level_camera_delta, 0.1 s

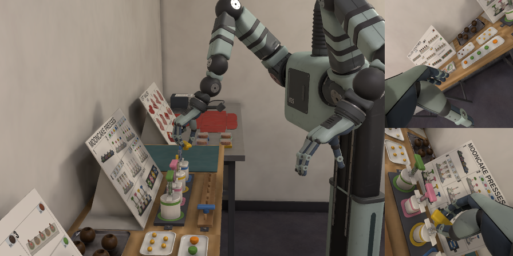R -29 450 1462, 0 100 -1, -92 0 -39, 15, tips 12 25 104, 20 52 106, 5 53 105, -8 36 47. L 271 352 954, 0 100 0, 97 0 25, 81, tips 13 10 103, 18 -89 104, 3 -89 105, -11 -90 102. Base. Camera 625, 0 26 96, 100 2 0

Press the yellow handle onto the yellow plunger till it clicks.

R490492509500518500485t502517495i498490497m500494497r500500500 L500500500500500500500 B500500500
